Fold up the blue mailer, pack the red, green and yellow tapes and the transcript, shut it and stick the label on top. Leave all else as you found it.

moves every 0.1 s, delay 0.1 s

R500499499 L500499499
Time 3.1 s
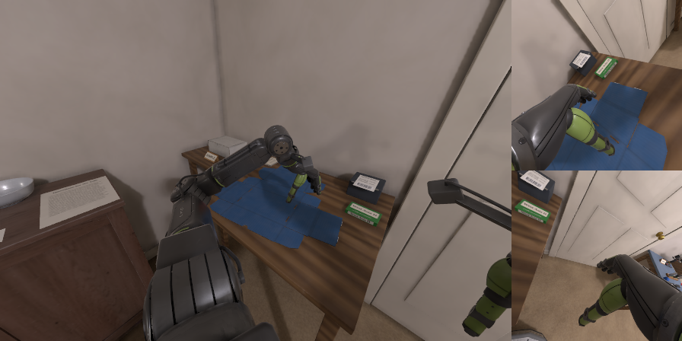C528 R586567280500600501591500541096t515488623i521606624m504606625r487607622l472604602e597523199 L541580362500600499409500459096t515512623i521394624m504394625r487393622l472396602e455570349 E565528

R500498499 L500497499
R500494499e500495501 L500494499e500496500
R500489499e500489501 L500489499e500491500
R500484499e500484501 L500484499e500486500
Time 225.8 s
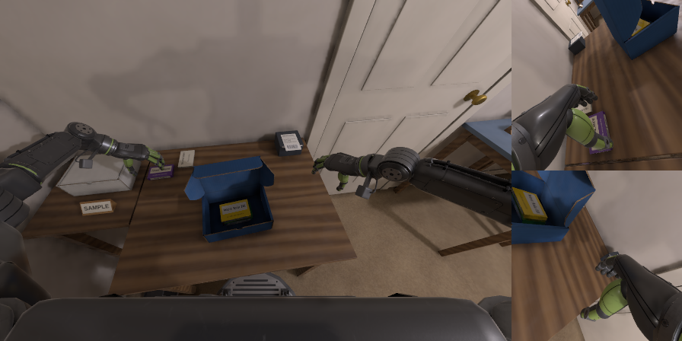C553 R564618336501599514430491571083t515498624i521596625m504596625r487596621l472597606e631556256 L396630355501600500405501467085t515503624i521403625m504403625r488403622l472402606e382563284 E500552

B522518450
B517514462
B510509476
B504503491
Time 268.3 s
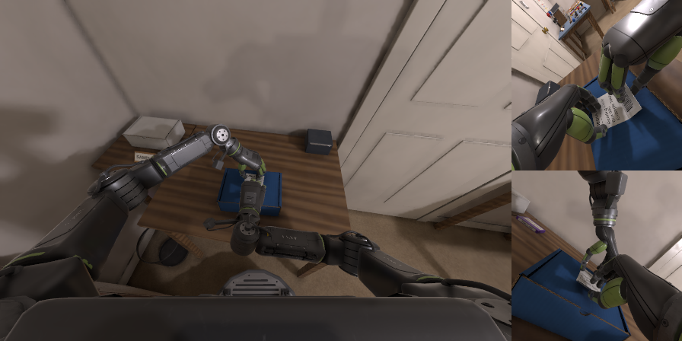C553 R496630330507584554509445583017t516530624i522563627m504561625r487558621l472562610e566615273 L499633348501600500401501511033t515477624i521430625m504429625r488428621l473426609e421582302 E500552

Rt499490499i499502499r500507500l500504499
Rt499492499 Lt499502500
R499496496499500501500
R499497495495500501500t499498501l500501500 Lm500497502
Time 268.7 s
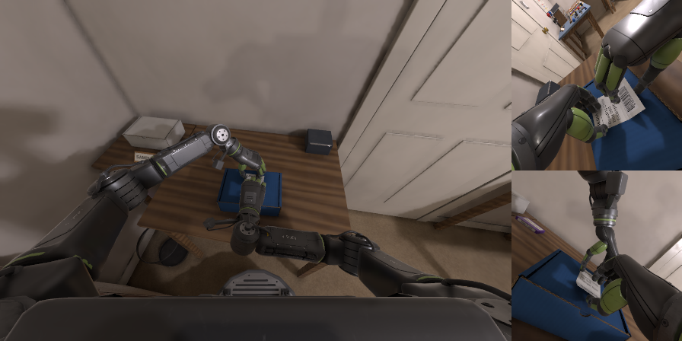C553 R496629330506584554509445583032t515520623i521568626m504567625r487567621l473569609e566615273 L499633348501600500401501511033t516478625i521429625m504429625r488428621l473426609e421582302 E500552

R500499496491500501500t500506502
R500499496491500501500t500507501 Lt499501500m500497501
R500498494493500500500t500506501
R500497491496500500500t500503500e498499501 Lm500496501
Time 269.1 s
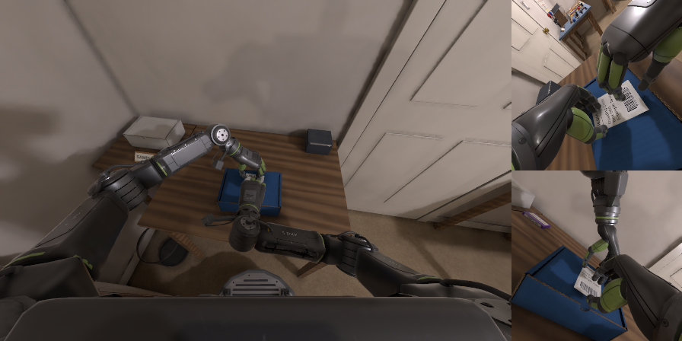C553 R496629328505590544510456589028t515524624i521568626m504567625r487567621l473570609e565615273 L499633349502600501401501511034t515478624i521429625m504429625r488428621l473426609e421582302 E500552

R500496490
R500497494 Li501496500
Lm500496502
Li501497501
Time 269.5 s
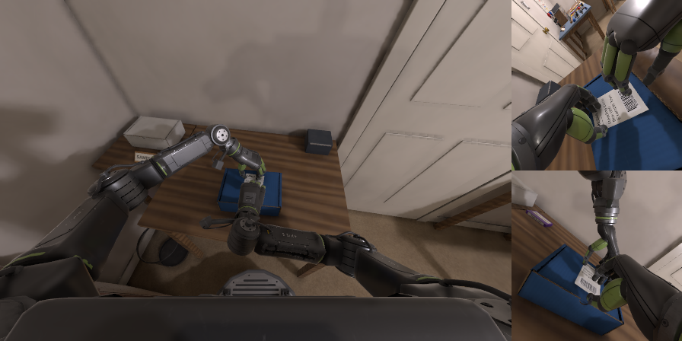C553 R495628325505591542510458590026t515526625i521568626m504567625r487567621l473570609e565615273 L499633349501600500401501511035t515478624i521427625m504429625r488428621l473426609e421582302 E500552

R501499499 Lt498501500i500498501
R501498498t500497500i500502500m500503501r500503500l500503500 Lt499497500i499500500m500499501
R501491489504500500500 L499507498t500499500i500501500
R504485482508500499500t500495500i500505500m500506500r500506500l500505500 L499505498
R521486488506498498500t500484500i500516500m500515500r500516500l500515500e520502491 L499500497i500501500
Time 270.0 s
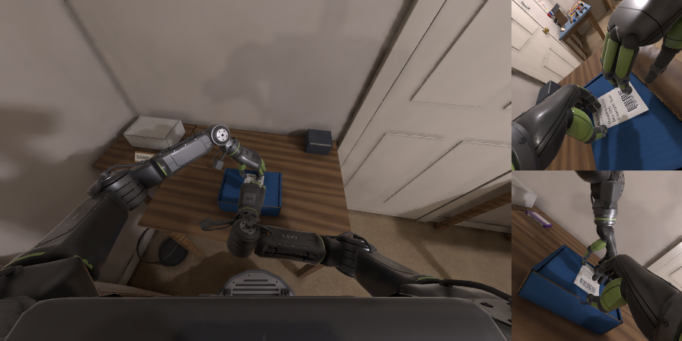C553 R496626322505589546510454588031t515524625i521569626m504570626r487570621l473573609e565616272 L499633349501600500401501511035t515478624i521427625m504429625r488428621l473426609e421582302 E500552

R539490500502497498500t500475500i500526500m500523500r501519501l499524497e540499488 L498494494
R548493507501496498500r501517501l500519497 L499493485i500501500
R548494509500496498500t500500499i500498499m500500499r500500499l500498500 L499496479
R548494510500496498500t500497499i500502499m500505499r500507499l501501499 L499504485m500501499
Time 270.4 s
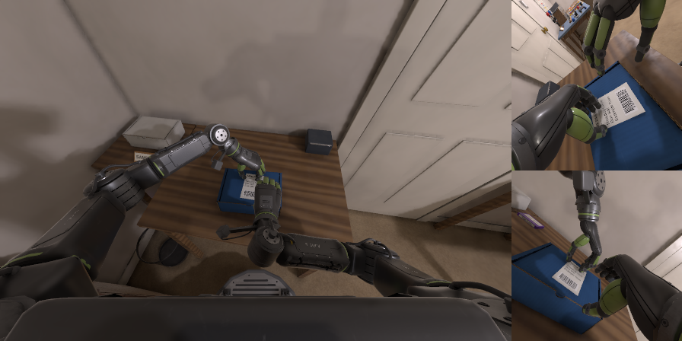C553 R512622322506587550504450587077t515501625i521594626m504592626r488590623l472596607e585612267 L498632344500600500401500511035t515478624i521428625m504428626r488428621l473426609e417582299 E500552

R547495512500496498500t500486498i500514498m500516500r500517499l500511495e554472494 L499508494
R547495514500497498500e552467493 L500501497
R547495515500497498500e549463490 L499493495
R546495514500496498500 L498492487
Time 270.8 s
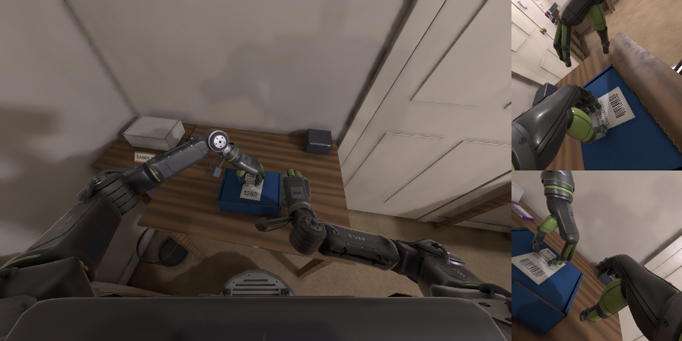C553 R531620327506587550498450587096t515491623i521604624m504604626r488604622l473600605e603603264 L498633342500600500401500511034t515478624i521429625m504429625r488428621l473426609e416583299 E500552

R546494514500496497500 L498497479
R545494514500497498500 L498505484
R542495513500497498500 L498509494
R526497508 L499501498
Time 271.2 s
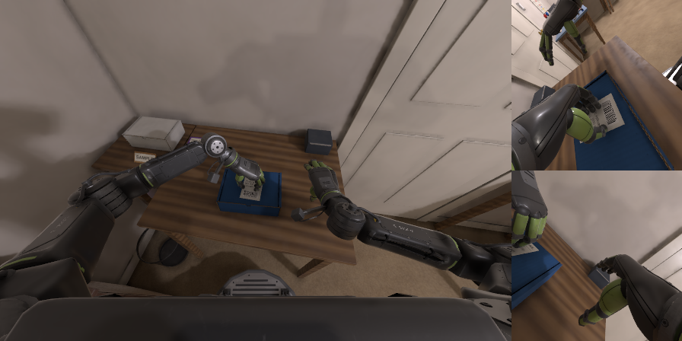C553 R554618335506587550491451587096t515488623i521606624m504606626r488606621l472603603e624580255 L497633335500600500401500511034t515478624i521429625m504429625r488428621l473426609e412584296 E500552

R509498503 L499493496
L498492488
L497497481
L498505485
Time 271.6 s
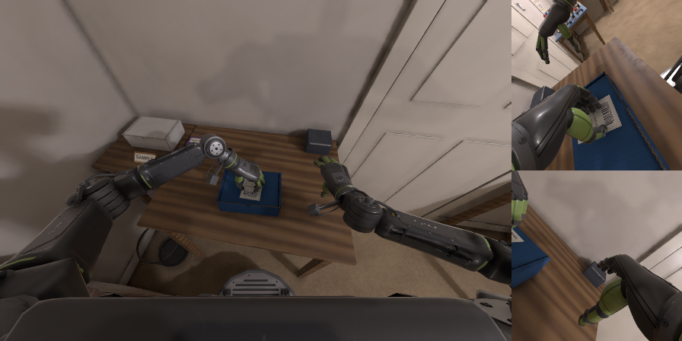C553 R558617336506587550489451587096t515488623i521606624m504606625r488606621l472603603e625578254 L496632332500600500401500511034t515478624i521429625m504429625r488428621l473426609e409584294 E500552

L499510494
L499508499
L499504500
hold
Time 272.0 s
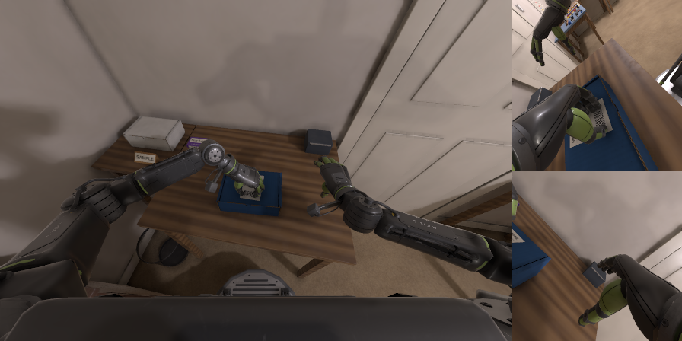C553 R558617336506587550489451586096t515488623i521606624m504606626r488606621l472603603e625578254 L496634330500600500401500511034t515478624i521429625m504429625r488428621l473426609e409585294 E500552

Li499499500m500499501
hold
Li499498500
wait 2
R498499500
Lm499498501
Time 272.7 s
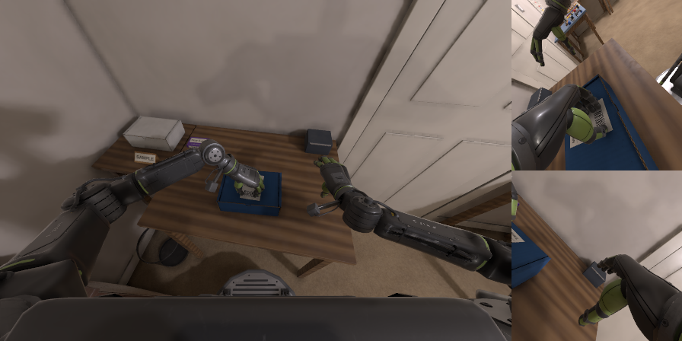C553 R558617337506587550489451587096t515488623i521606624m504606626r488606621l472603603e625578254 L496634330500600500401500511034t515478624i520429625m504429625r488428621l473426609e409585294 E500552

hold
R499499499 Lt499500500i501499501
hold
hold
Lm500498501
hold
Lm500497501
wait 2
Li500498500
hold
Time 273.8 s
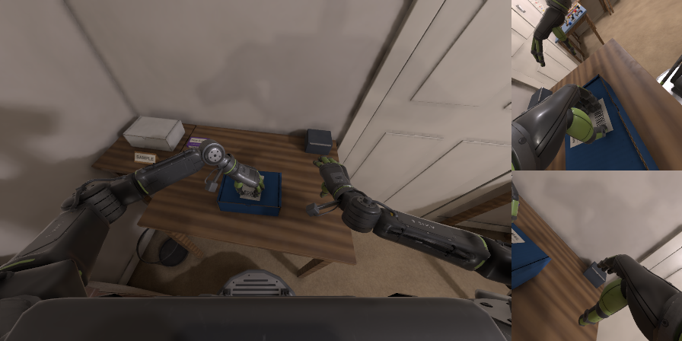C553 R558617337506587550489451587096t515488623i521606624m504606626r488606621l472603603e625579255 L496634330501600500401501511034t515478624i521428625m504429625r488428621l473426609e409585294 E500552

Lm501497501
Lm501497502
L499502499
L499494499
L496484498500499501500t500507500i500492500m500489501r500493500l500493500
L485472500502495500500t500519500i500482500m500482499r500482500l500484500
L472466502503491499500t500529500i500473500m500475499r500477502l499476496e471482490
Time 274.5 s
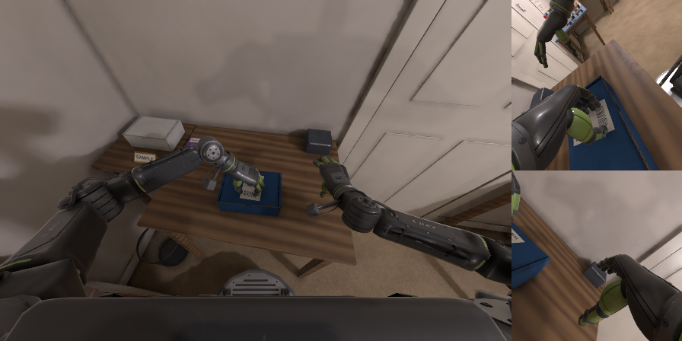C553 R558617336506587550489451587096t515488623i521606624m504606625r488606621l472603603e625579254 L495629329500600501400500509045t515482624i521423626m505421627r488424622l473422610e408584294 E500552

L464469503503489498500t501526498i500475498m500477499r500478500l500482494e466481485
L460475504504488498500t501516498m500485499r500486499l500488494
L457483506504489498500r500489499l499491495
L455489508503489499500l499494497
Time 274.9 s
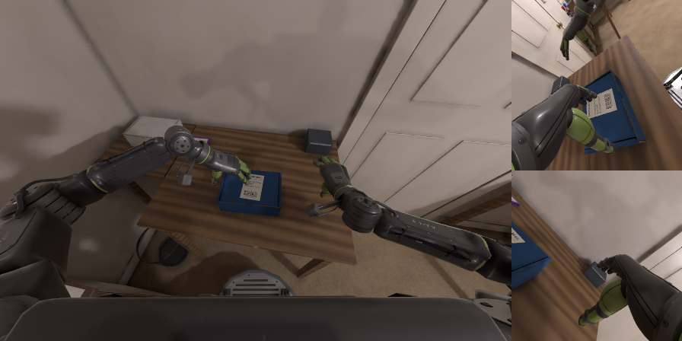C553 R558617336506587550489451587096t515488623i521606624m504606626r488606621l472603603e625579254 L477616333502600508401503490096t515512623i521397625m504395625r488397622l473401605e391575285 E500552

L454492509503489499500l499495497
L455493509503489499500
L455493509504489499500
L454493509504489499500
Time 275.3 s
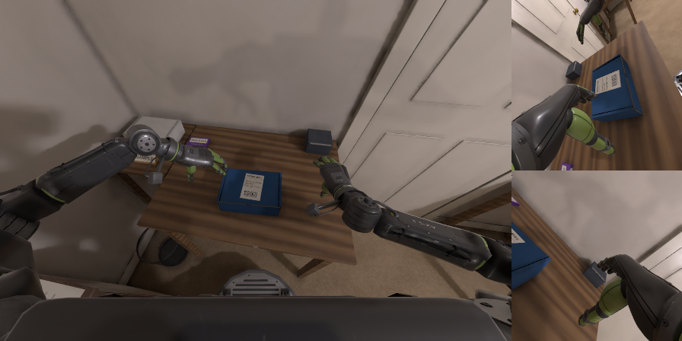C553 R558617336506587550489451587096t515488623i521606624m504606626r488606621l472603603e625579254 L459614337502599512403505475096t515512623i521397625m504394625r488393622l473398604e382571275 E500552

L454493509504489499500
L459494508503490499500
L476496504502494499500
hold
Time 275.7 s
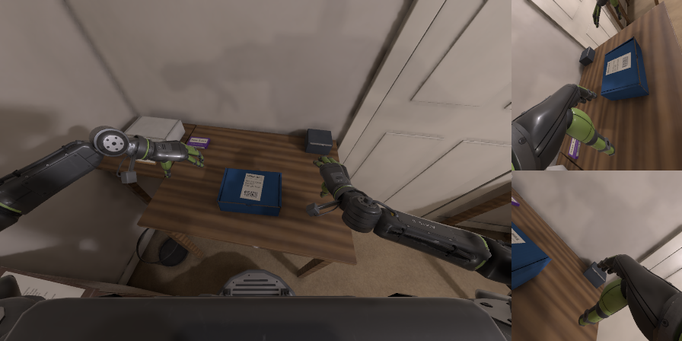C553 R558617336506587550489451587096t515488623i521606624m504606626r488606621l472603603e626579255 L440611342503598517409509461096t515512623i521397625m504394625r488393622l473399604e374565263 E500552

L501499500
hold
hold
hold
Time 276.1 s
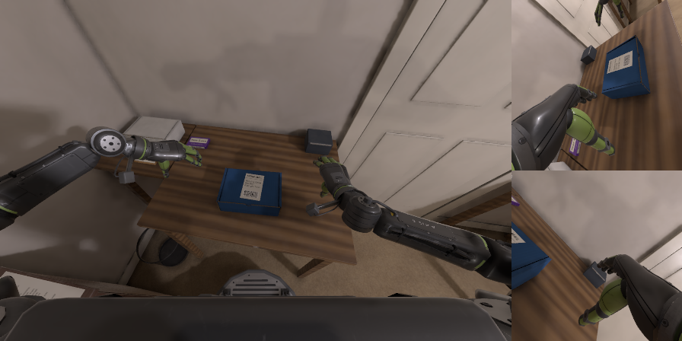C553 R558617336506587550489451587096t515488623i521606624m504606626r488606621l472603603e625579254 L440611342502598517409509461096t515512623i521397625m504394625r488393622l473399604e374565263 E500552

L500499498
L500498498
hold
hold
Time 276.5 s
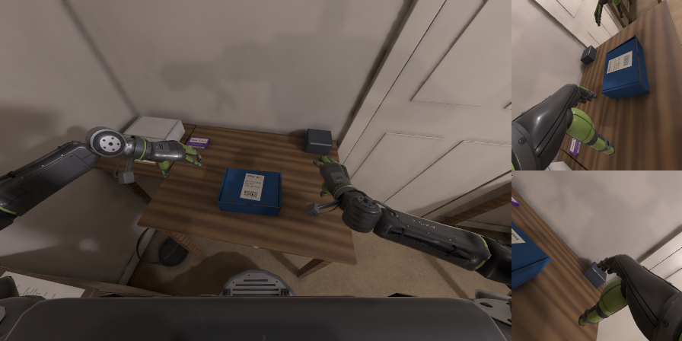C553 R558617336506587550489451587096t515488623i521606624m504606626r488606621l472603603e625579255 L440611341502598517409509461096t515512623i521397625m504394625r488393622l473399604e374565263 E500552

hold
hold
hold
hold
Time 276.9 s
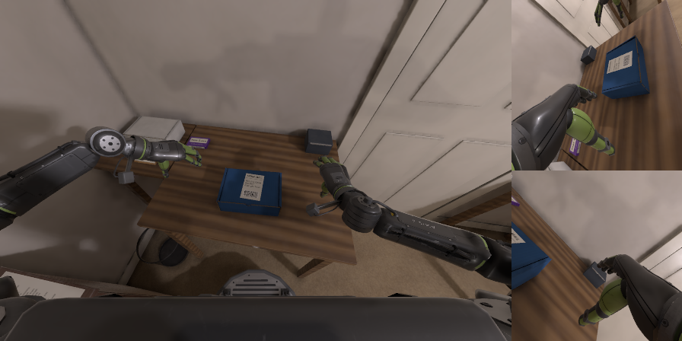C553 R558617336506587550489451587096t515488623i521606624m504606626r488606621l472603603e625579254 L440611341502598517409509461096t515512623i521397625m504394625r488393622l473399604e374565263 E500552

hold
hold
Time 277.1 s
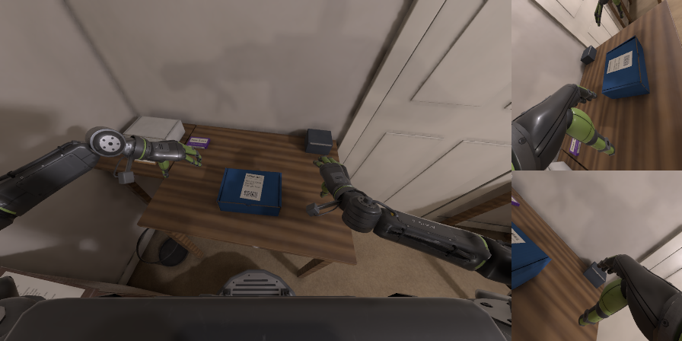C553 R558617336506587550489451587096t515488623i521606624m504606626r488606621l472603603e625579255 L440611341502598518409509461096t515512623i521397625m504394625r488393622l473399604e374565263 E500552

hold
hold
hold
hold
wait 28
done
